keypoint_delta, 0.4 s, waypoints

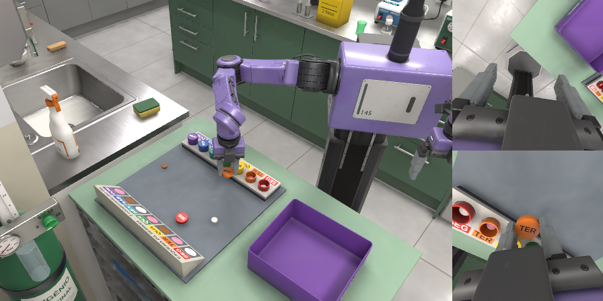R 15 867 864, -1 100 0, -100 -1 -9, 37. L 501 639 627, 0 100 0, -98 0 17, 94. Base. Camera 1845, 1 67 74, 100 -1 0

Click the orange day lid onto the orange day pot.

R575504517494499499510501501 L500500500500500500500500500 B500500500
